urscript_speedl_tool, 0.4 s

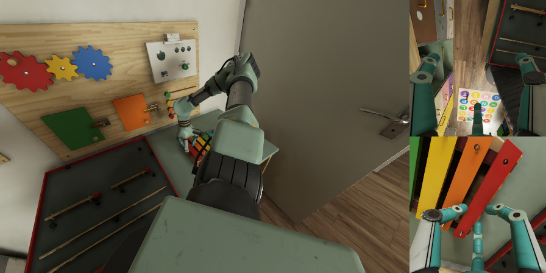R -93 539 525, 1 100 -3, -83 0 -56, 37, tips 0 -30 146, 21 13 145, -22 13 146. L -564 301 -52, 0 100 0, 27 0 96, 142, tips 0 82 147, 71 -41 147, -71 -41 147. Base. Head -75 41. Camera 591, 0 66 75, 100 0 0

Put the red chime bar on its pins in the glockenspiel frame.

speedl(in_tool([-0.001, 0.001, -0.034, 0.00, 0.00, 0.00]), a=5) # right
rq_move(181) # right
set_thumb([0.000, -0.006, 0.001]) # right
set_index([0.000, 0.000, 0.000]) # right
set_middle([0.000, 0.000, 0.000]) # right
speedl(in_tool([0.000, 0.000, 0.000, 0.00, 0.00, 0.00]), a=5) # left
rq_move(0) # left
set_thumb([0.000, 0.000, 0.000]) # left
set_index([0.000, 0.000, 0.000]) # left
set_middle([0.000, 0.000, 0.000]) # left
set_base([0.000, 0.000, 0.000])
set_head([0.00, 0.00])
